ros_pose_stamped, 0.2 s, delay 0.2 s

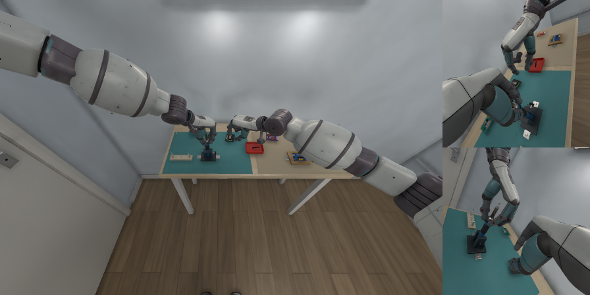R 743 -67 910, 22 26 -94, 60 72 35, 11, tips 21 36 153, 23 80 155, 9 54 93. L 700 68 915, -1 0 -100, -71 70 1, 13, tips 22 -39 153, 33 -70 154, 9 -76 154. Base. Head 0 49. Camera 193 -1 1442, 66 0 -75, 0 -100 0
right_pose: {position: {x: 0.7430, y: -0.0665, z: 0.9103}, orientation: {x: 0.335, y: 0.926, z: 0.165, w: 0.061}}
right_gripper: {position: 0.0111}
right_thumb: {thumb_x: 0.0210, thumb_y: 0.0358, thumb_z: 0.1534}
right_index: {index_x: 0.0233, index_y: 0.0805, index_z: 0.1551}
right_middle: {middle_x: 0.0089, middle_y: 0.0543, middle_z: 0.0926}
left_pose: {position: {x: 0.7000, y: 0.0684, z: 0.9148}, orientation: {x: 0.386, y: -0.922, z: -0.004, w: 0.006}}
left_gripper: {position: 0.0134}
left_thumb: {thumb_x: 0.0224, thumb_y: -0.0393, thumb_z: 0.1530}
left_index: {index_x: 0.0331, index_y: -0.0702, index_z: 0.1544}
left_middle: {middle_x: 0.0087, middle_y: -0.0758, middle_z: 0.1539}
base: {forward: 0.0000, left: 0.0000, turn_left: 0.000}
head: {pan: -0.001, tilt: 0.850}

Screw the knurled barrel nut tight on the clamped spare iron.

right_pose: {position: {x: 0.7433, y: -0.0662, z: 0.9101}, orientation: {x: 0.335, y: 0.926, z: 0.164, w: 0.061}}
right_gripper: {position: 0.0113}
right_thumb: {thumb_x: 0.0210, thumb_y: 0.0359, thumb_z: 0.1534}
right_index: {index_x: 0.0225, index_y: 0.0802, index_z: 0.1551}
right_middle: {middle_x: 0.0089, middle_y: 0.0543, middle_z: 0.0921}
left_pose: {position: {x: 0.7028, y: 0.0704, z: 0.9141}, orientation: {x: 0.322, y: -0.947, z: -0.004, w: 0.008}}
left_gripper: {position: 0.0000}
left_thumb: {thumb_x: 0.0194, thumb_y: -0.0503, thumb_z: 0.1490}
left_index: {index_x: 0.0322, index_y: -0.0655, index_z: 0.1529}
left_middle: {middle_x: 0.0085, middle_y: -0.0705, middle_z: 0.1518}
base: {forward: 0.0001, left: 0.0000, turn_left: 0.000}
